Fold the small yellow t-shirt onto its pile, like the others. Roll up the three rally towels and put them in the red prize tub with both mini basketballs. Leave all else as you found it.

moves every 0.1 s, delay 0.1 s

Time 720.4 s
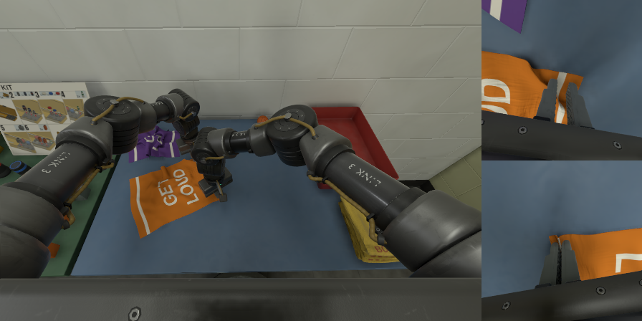C554 R477678337500600500419500442003e527578322 L450675379500600500590500544029e427576330 E500554

L496492497500500500515
L495492496
L496494497
hold
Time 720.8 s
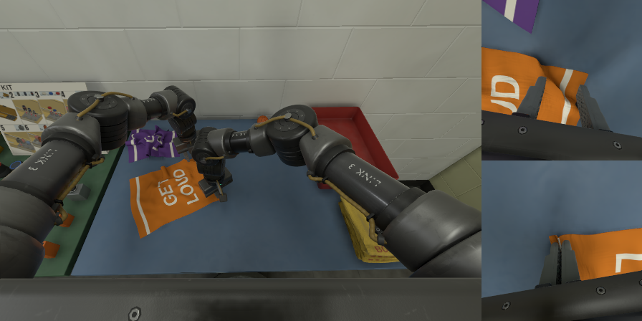C554 R477678337500600500419500442003e527578322 L448672378499600500590500544044e422574331 E500554

L500499500
L501500500
hold
hold
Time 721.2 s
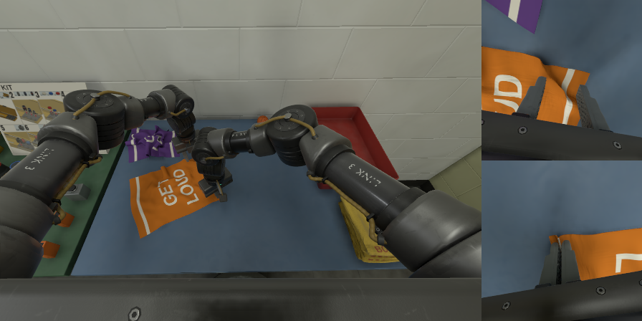C554 R477678337500600500418500442003e527578322 L448672378500600500590500544044e422573331 E500554

hold
hold
L500501501
hold
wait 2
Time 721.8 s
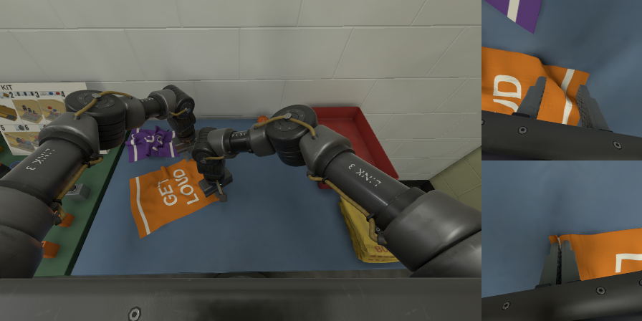C554 R477678337500600500418500442003e527578322 L448672378500600500590500544044e422574331 E500554

L501504502
L502508505
L503511506
L503510506
L503509504
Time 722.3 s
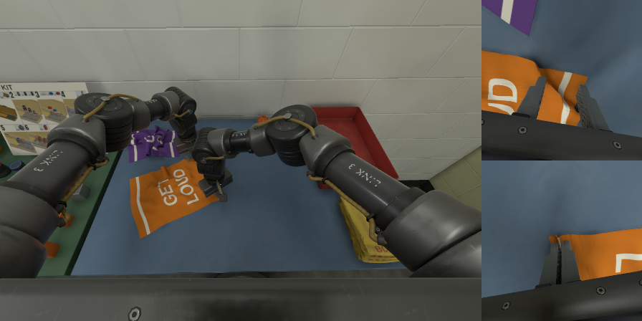C554 R477678337500600500418500442003e527578322 L449675379500600500590500544044e428577330 E500554

L501509502
L500507500
L499505500
L500502501
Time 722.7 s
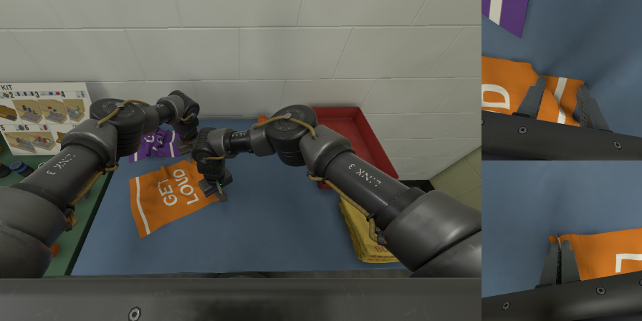C554 R477678337500600500418500442003e527578322 L449678380500600500590500544044e431579330 E500554

hold
hold
hold
L500502500500500499494
hold
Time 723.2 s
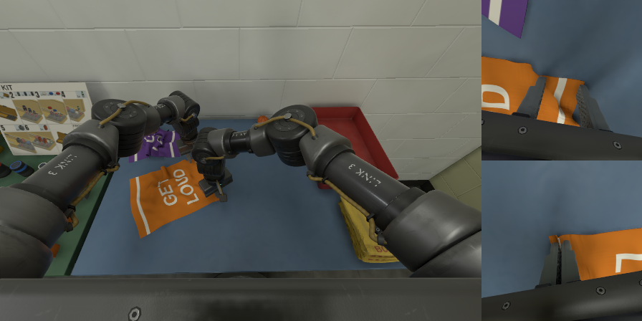C554 R477678337500600500418500442003e527578323 L449678380499600500590501544044e431579330 E500554

hold
hold
L501502501500500500493
hold
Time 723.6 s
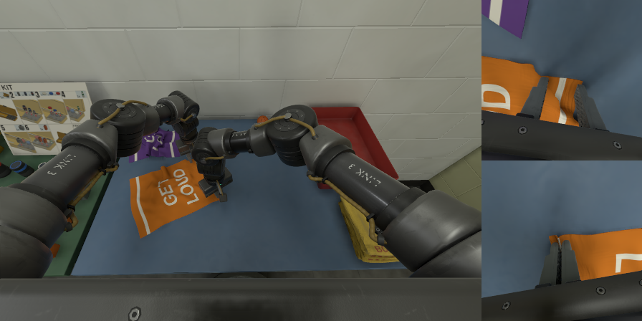C554 R477678337500600500418501442003e527578323 L449678380500600500590500544032e431579330 E500554

hold
L500502500
L500502500500500499494
hold
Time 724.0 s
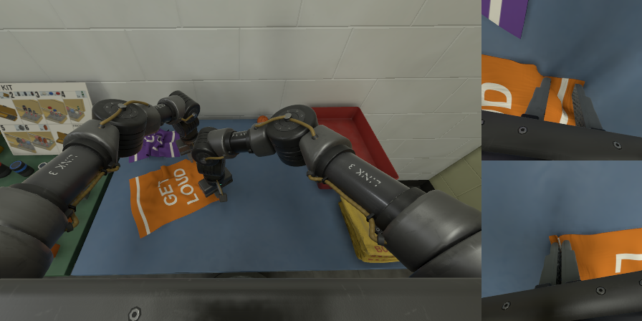C554 R477678337500600500418500442003e527578323 L449678380499600500590501544026e431579330 E500554

hold
hold
L501502500500500500493
hold
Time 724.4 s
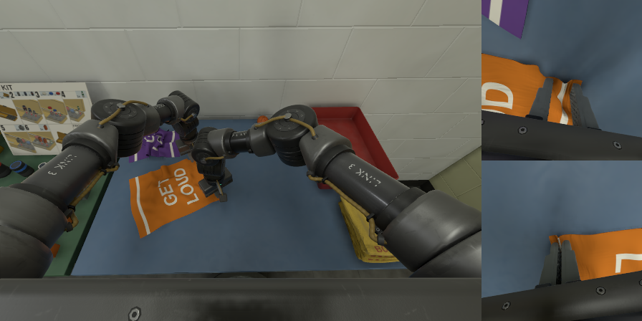C554 R477678337500600500418500442003e527578323 L449678380500600500589500545019e431579330 E500554

hold
hold
L500502500500500499494
hold
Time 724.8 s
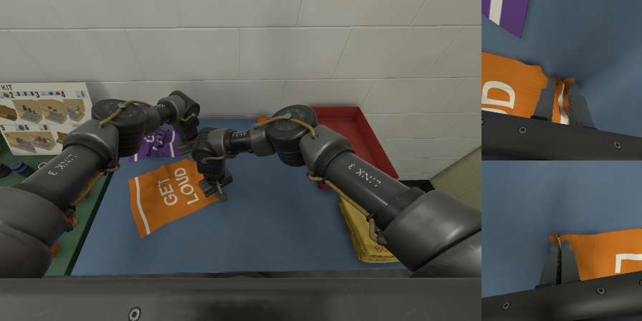C554 R477678337500600500418500442003e527578323 L449678380500600500589500545013e431579330 E500554

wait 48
L500502500500500500495
hold
hold
hold
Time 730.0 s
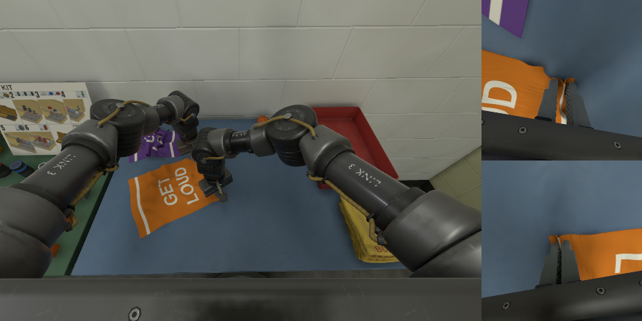C554 R477678337500600500418500442003e527578323 L449678380500600500589500545006e431579330 E500554

hold
hold
L500502500500500500495
hold
hold
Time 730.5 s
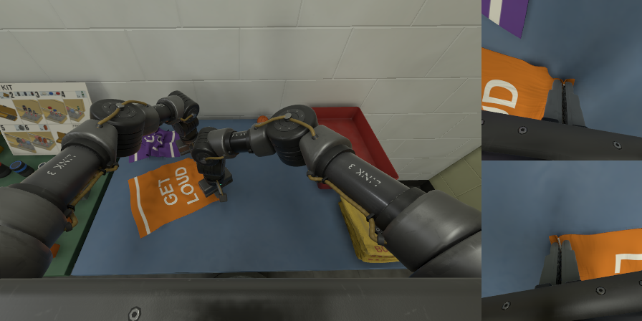C554 R477678337500600500418500442003e527578323 L449678380500600500589500545003e431579330 E500554

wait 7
R502497500 L500498499500499500500
R504492500500499500500 L500493498500498500500
R506488501500498500500 L499488498501497500500
R507485500501497500500 L499485497501496500500
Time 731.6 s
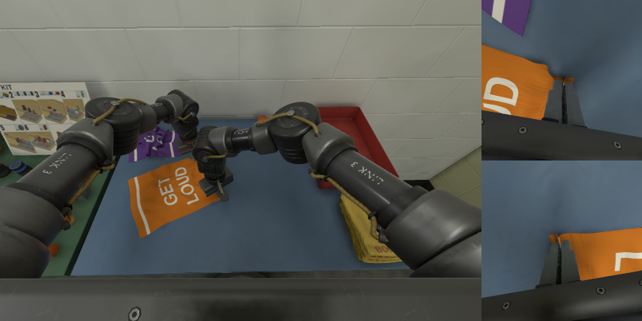C555 R478675337500600500419500441003e529575324 L449675380500600501588500547003e427577330 E500554

R507484501501497500500 L499484496501495500500
R507483502501497500500 L499482497501494499500
R509482503501495500500 L498481497501493499500e483485502
R511479505502494500500 L498480496501492500500
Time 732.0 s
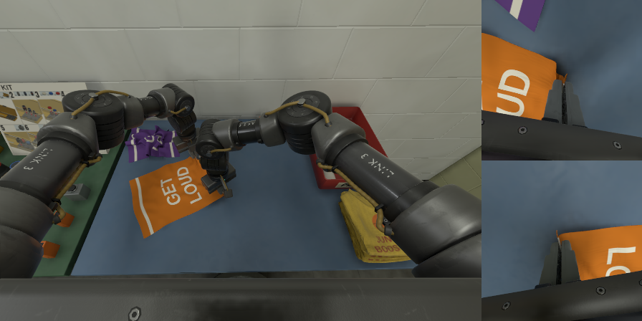C555 R481669338500600502422501437003e533570327 L449669378500600502584499554003e420572331 E500554

R512478506502492500500 L497478496502490500500
R513476508502490500500 L498476495502488500500
R514474510502487499500 L496473494503486499500
R515472512503486499500 L496472493503484499500
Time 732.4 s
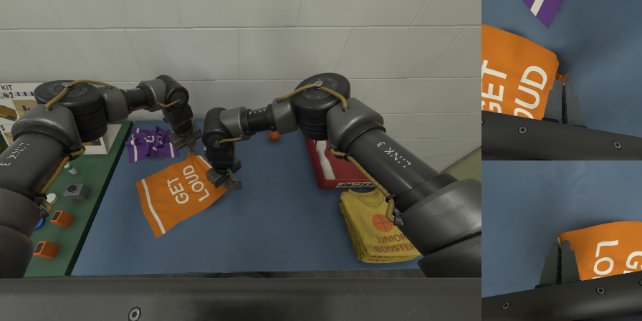C555 R486659341500600505432504427003e539562330 L448659377500600506575497566003e412566330 E500554

R515472513503485499500 L496472492503483499500
R514471514504485499500 L497471492503483499500e482482497
R514470515504485499500 L498470492504483498500e483477498
R513469515504485498500 L497470492504483498500e485473498
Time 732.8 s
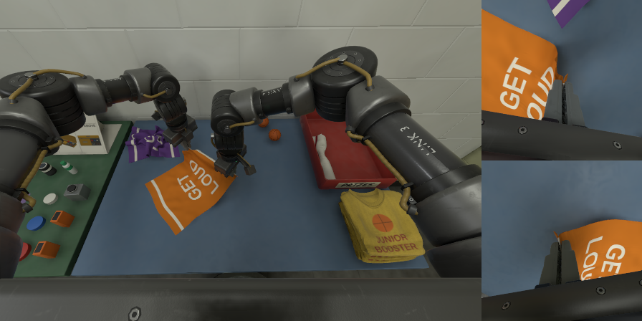C555 R492648346500599511448509415003e546551332 L446648374500599511557491582003e403559329 E500554

R512469516504485498500 L498469492503483498500
R510470515503486498500 L498470493503484498500e489472497
R508472515503488498500 L498472494503486498500e490470496
R507471515503489498500 L499471495503488498500e493469496
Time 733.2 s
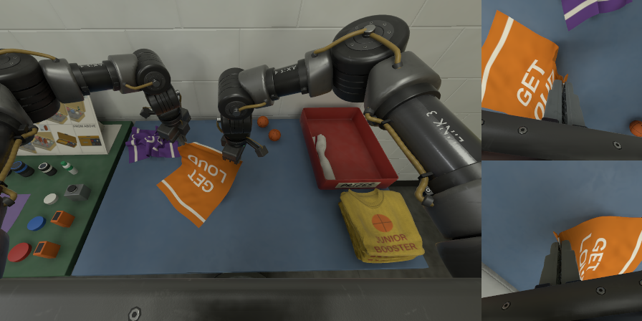C555 R496635353500599515466514407003e550541332 L445635371500599516538485592003e399548327 E500554

R506472513504491498500 L500472496503490498500e496471496
R505471513504492499500 L499471498503490498500
R504472513504492498500 L499472499503491499500e496476495
R504471515503492498500 L499471500504491499500e498475495
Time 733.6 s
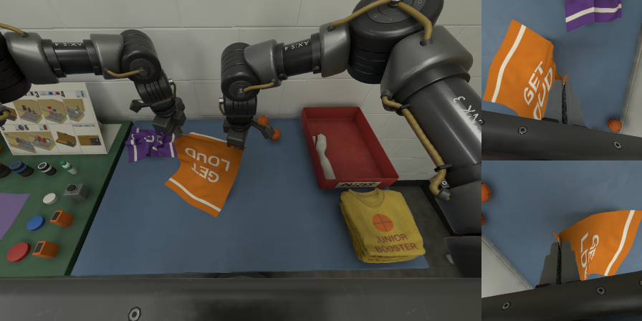C555 R498624358499598520478520405003e552532331 L445624370500598520524481595003e396538326 E500554

R503471516504492498500 L499471502504492499500e498474494
R504471517504493498500 L500470502504492498500e497479494
R503471516504493498500 L500471503503492498500e499478494
R503471517504494498500 L499471504503492498500e501474493
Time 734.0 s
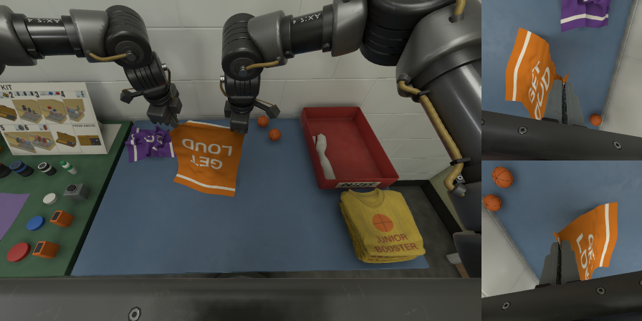C555 R499612365500597525488525404002e553523329 L445612371500597525513475596003e396528323 E500554

R502472516503494499500 L499472505503493499500e501476493
R502473517503495498500 L500472506504494499500e502480494
R502474516503495498500 L500474507503495499500e501480493
R501475516503496498500 L499475507503495499500e504478493
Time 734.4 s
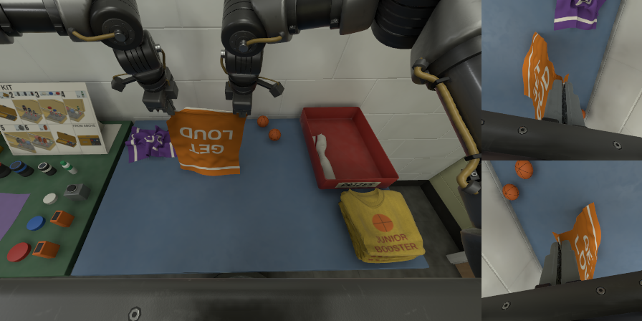C555 R500601371499596529496529404002e553517326 L445601373499595530504470595003e396519320 E500554

R501477515503496499500 L499477508503496499500e504481494
R501479514503497499500 L499479509503497499500e503486495
R501481514502498499500 L499481509
R501483514502499499500 L499483510501498500500
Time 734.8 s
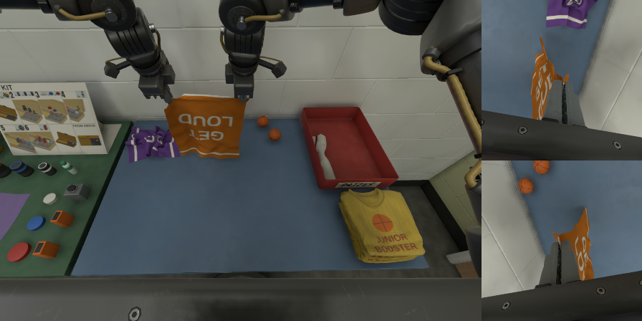C554 R500593377499595533501533405002e551512324 L445593376500594533499467594003e398513318 E500554

R501484514 L499484511501498500500
R501486513501499500500 L498486511
R501491508 L499491508
R501497503 L499497503501500500500
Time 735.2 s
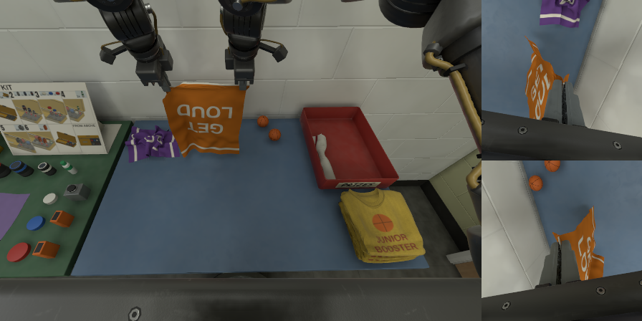C555 R500587382499594534502534406002e550510323 L445587380499594534498466594003e400511318 E500554

hold
hold
hold
hold
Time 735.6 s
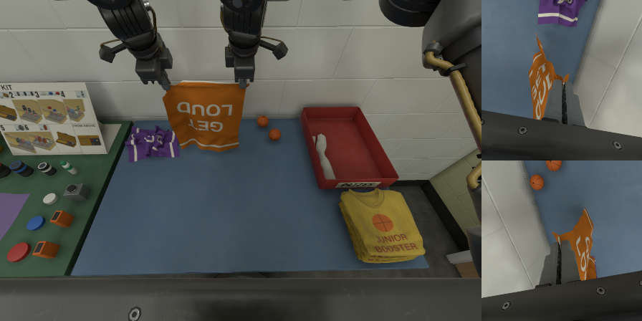C555 R500587382499594534502534406002e550510323 L445587380500594535498465594003e399511318 E500554

hold
hold
hold
hold
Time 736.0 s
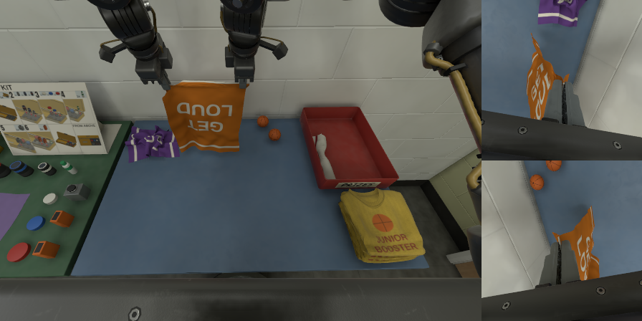C555 R500587382499594534502534406002e550510323 L445587380500594535498465594003e399511318 E500554

hold
hold
hold
hold
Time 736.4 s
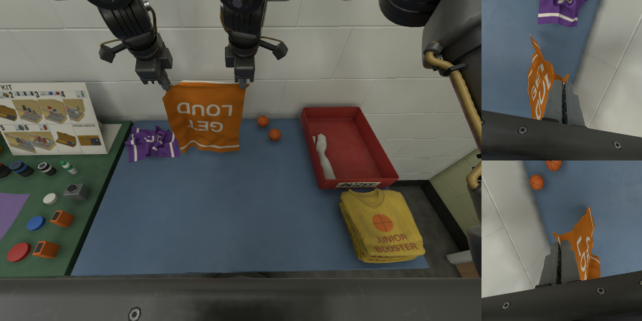C555 R500587382499594534502534406002e550510323 L445587380500594535498465594003e399511318 E500554

hold
hold
hold
hold
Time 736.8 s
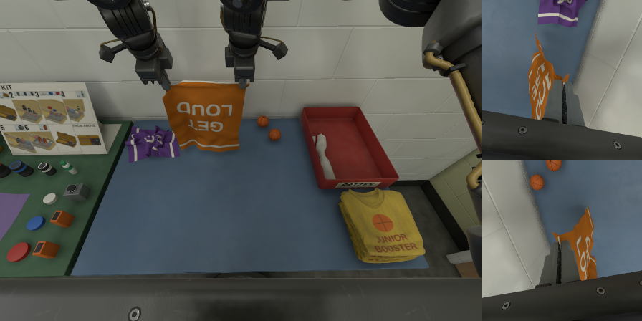C555 R500587382499594534502534406002e550510323 L445587380500594535498465594003e399511318 E500554

hold
hold
hold
hold
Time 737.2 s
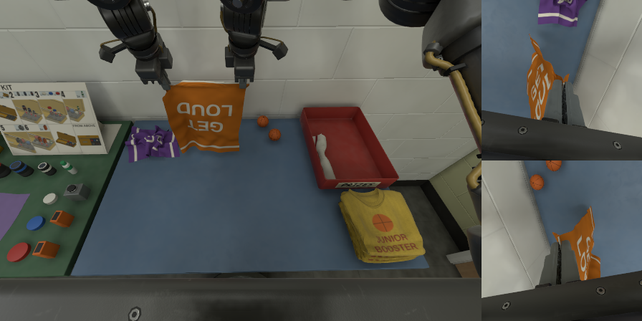C555 R500587382499594534502534406002e550510323 L445587380500594535498465594003e399511318 E500554

hold
hold
hold
hold
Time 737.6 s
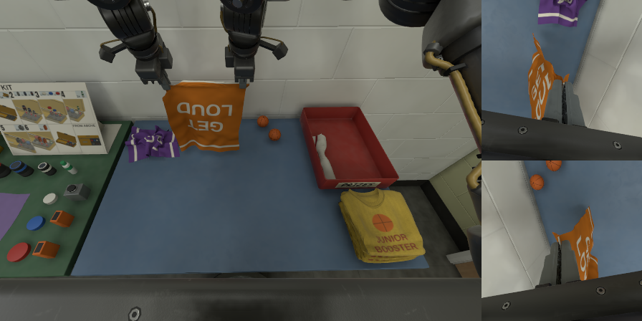C555 R500587382499594534502534406002e550510323 L445587380500594535498465594003e399511318 E500554

hold
R501508501499500499500 L499508502498500501500
R501515503498500499500 L499515503497500501500
R501520503497500499500 L499520503496500500500
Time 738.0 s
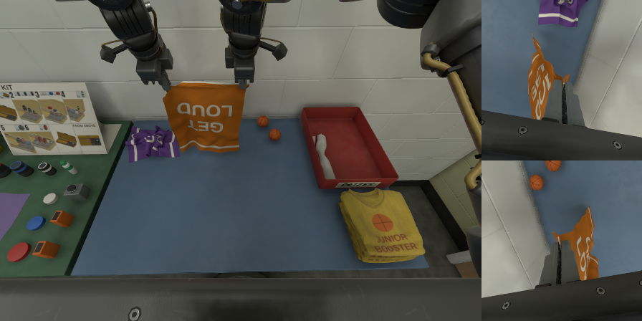C554 R500589383499595533503533406002e549512324 L445589381499595533498467595003e400512319 E500554

R501520502496501500500 L499519502496500500500
R501519496495501500500 L499519496495500500500
R501518489494500499500 L499518490495500500500
R502517482494500499500 L500518483494500500500
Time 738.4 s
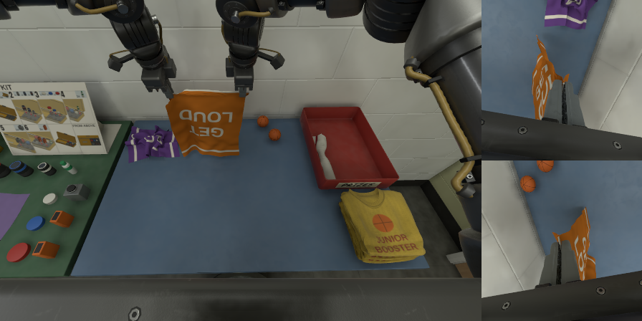C555 R500597381499596526502526404002e548516325 L445597380500596527498473596003e401516321 E500554

R502519478493500499500 L500518479493500500500
R502521477492500500500 L500520477492500500500
R502523477491500500500 L500523477491500500500e498509503
R502525476491501499500 L500526476491500500500e499509503
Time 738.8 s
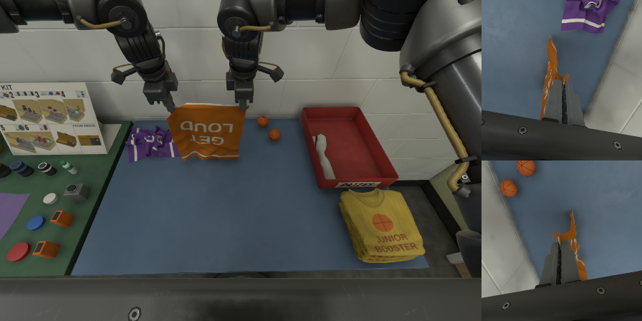C555 R500604373499599517503517401002e550520327 L445604371500599517498483599003e400520322 E500554

R501527475490501499500 L500526475490500500500e499512504
R501527473490500499500 L499528473490500500500
R502527473490500500500 L499527474490500500500
R502527473490500499500 L500527473489500500500
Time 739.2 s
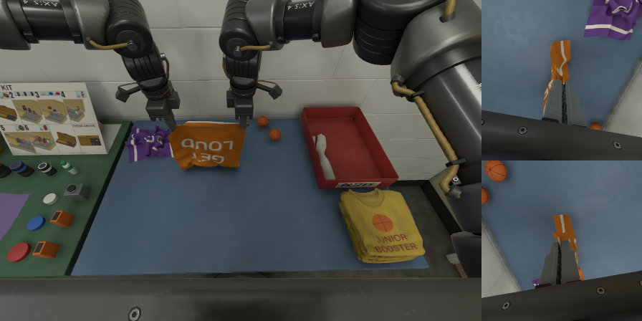C555 R500614363500600504503504400002e550526329 L445615362500600504497496600003e399525324 E500554

R502527474489500499500 L500527474489500500500
R502527474490500499500 L500527474490500500500
R502527474490501500500 L500526474490500500500
R502526474490501499500 L500526474490500500500
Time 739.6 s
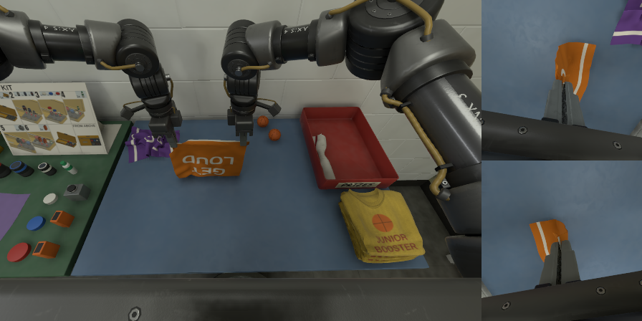C555 R500625353500600491503491400002e551534331 L445625352501600491497509600003e399532325 E500554

R502526474490500499500 L500526474490500500500
R502526474490500499500 L500527474490501500500
R502527474490500500500 L500527474490501500500e504517504
R502526474491500499500 L500526475490500500500
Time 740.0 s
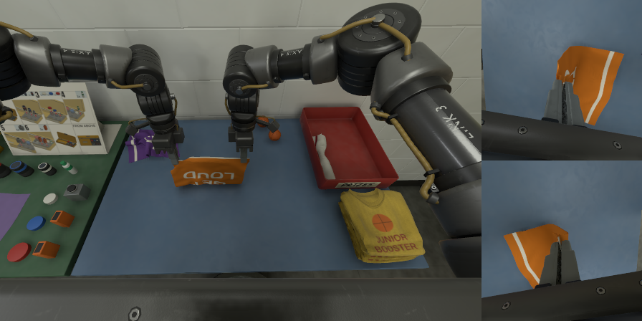C555 R501635343500597478503478403002e551542332 L446635342501597478498522597003e399540327 E500554

R502526474491500499500 L500525475491500500500
R501525474491500499500 L500525474491500500500
R501524475491500500500 L500525474491500500500
R501523475491500499500 L500524475491500500500
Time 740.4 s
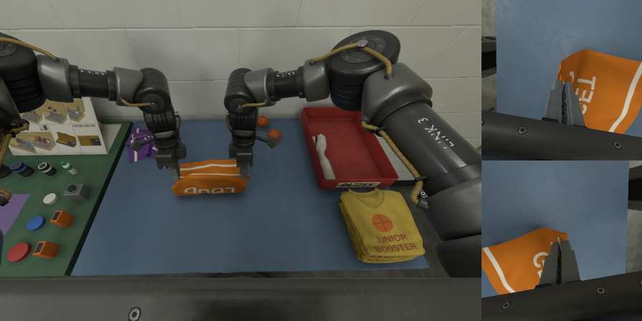C555 R501644334501594467503467406002e550551333 L446645332501594466497534594003e400548328 E500554

R502524475491500499500 L500524475492500500500
R502523475492500499500 L500522475492501500500
R502523474493500500500 L500523475492501500500
R501522474493500500500 L500523475492500500500
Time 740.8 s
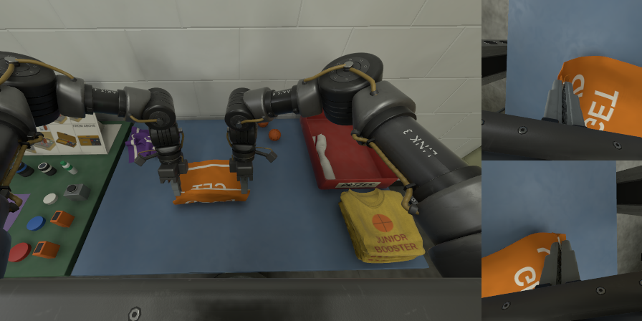C555 R501653324501590457503457410002e550559332 L446653323501590456498544590003e401556328 E500554

R502522475493500500500 L500522475493500500500
R501522475493500499500 L500521475493500500500
R501520476493500499500 L500520476494500500500
R501517477494500499500 L500518478494500500500
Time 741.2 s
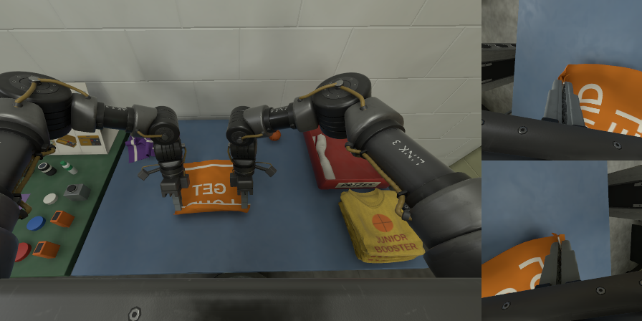C555 R501662315501586448503448414002e549568331 L446662314501586448497552586003e401564327 E500554

R502515478494501500500 L500515479495501499500
R502513479495501500500 L500512479495501499500e500511498
R502510480496500499500 L500510480496500500500
R501508480497500499500 L500509480496500500500
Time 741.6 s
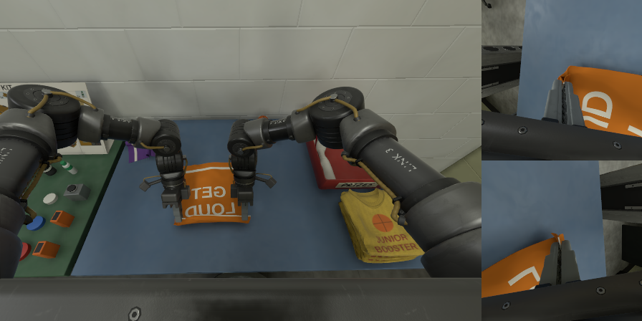C555 R501666307501582443502443418002e549573330 L446666306502582443498557582003e401569327 E500554

R501507481497500499500 L500507481496500500500
R501506485496500500500 L499506485496501500500
R502506489495500500500 L500506490496501500500
R502506496494500499500 L500506496494500500500
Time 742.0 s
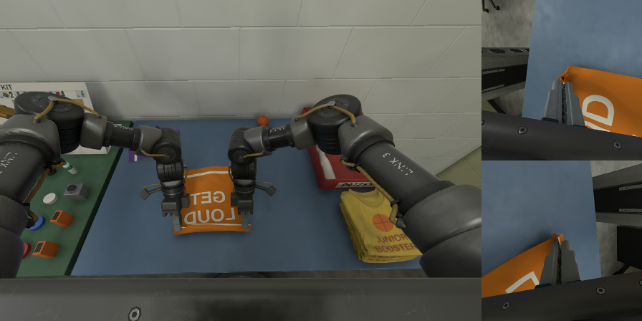C554 R502669302501579439502439421002e550577329 L447669300502579439498561579003e402573326 E500554

R501506502492500499500 L499506502492500500500
R500505506491500499500 L498506507491500500500
R500505509491500499500 L498505509491501500500
R501505509492499499500 L499505509492501500500
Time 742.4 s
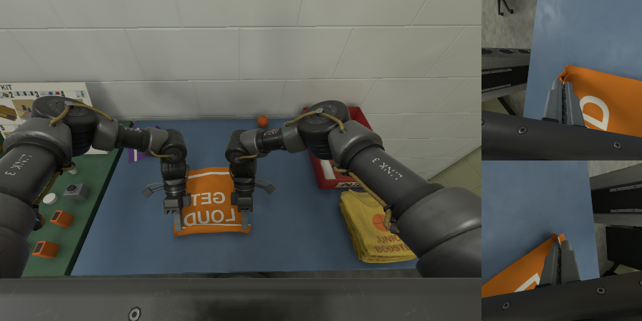C555 R502671304501572431501431428002e543579327 L446671302502572431498569572003e408575327 E500554

R501505508494500499500 L499505509494500500500
R501505507495500500500 L499505508495500500500
R501505508495500500500 L499505508495500500500
R501505508 L499505508496501500500
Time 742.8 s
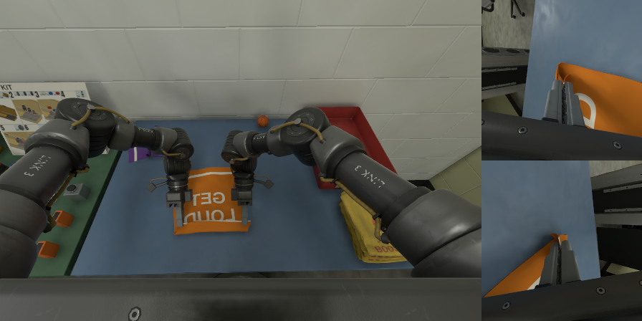C555 R502672308501566425502425434002e533582323 L446672306502566425498575566003e416578328 E500554

R500505508497500499500 L499505507497501500500
L499503504
hold
hold
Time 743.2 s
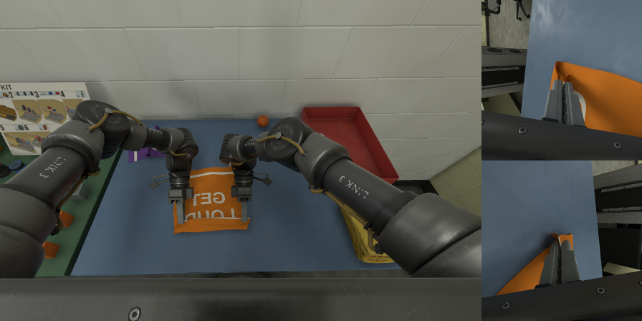C555 R501674310501564423501423436002e528583321 L446674308502564424498576564003e420579329 E500554

hold
R498501503501501502500 L497501499
R495501507503502505500 L493501499
R493501510504503507500 L491501499
R493501509504503506510 L491501499500500500510
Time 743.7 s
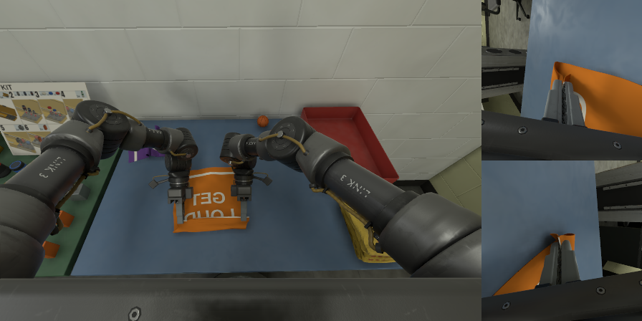C555 R500674312497566425504425434002e531583322 L445674308502564424498576564003e419579329 E500554

R496500505502502504507 L494501499500500500506
L497500499
hold
R499500500
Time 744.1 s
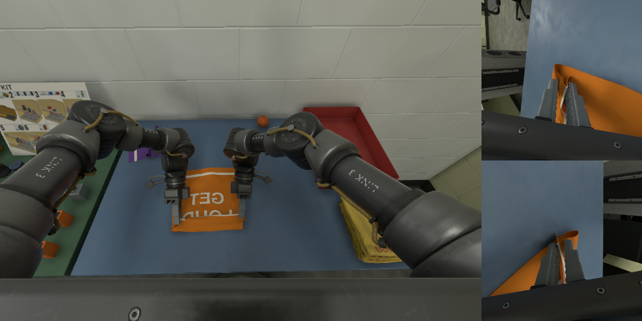C555 R499674314492568427506427432009e533583323 L443674308502565424498576565008e418579328 E500554

hold
R500500500500500500508 L500500500500500500509
R500499499
hold
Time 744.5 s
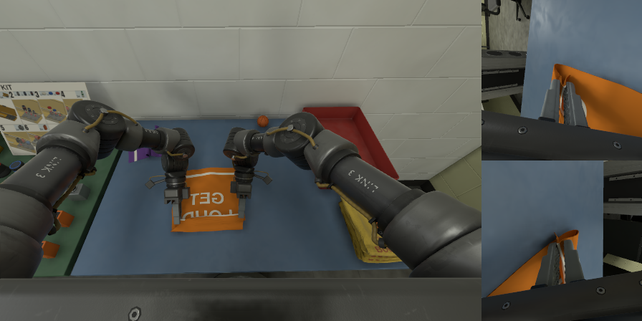C555 R498674314492568427506427432014e533583323 L443674308502565424498576564013e418579328 E500554

L500499499
hold
L500499500
R500498502 L500498502
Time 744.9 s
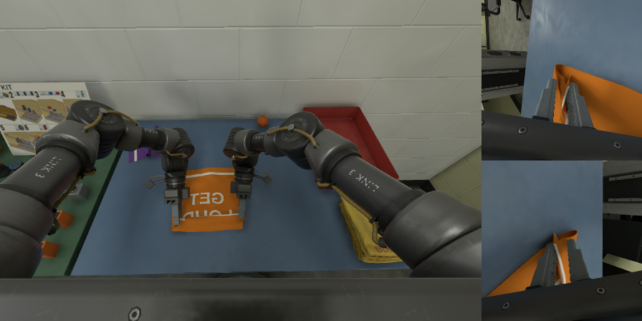C555 R498673314492568427506427432017e533583323 L443674308502565424498576565017e417579328 E500554

R501495506501500501500 L500495506501500500500
R501491509503501502500 L500492510
R502489511504501502500 L500490512502500500500
R502489510504501502500 L500490512503500501500
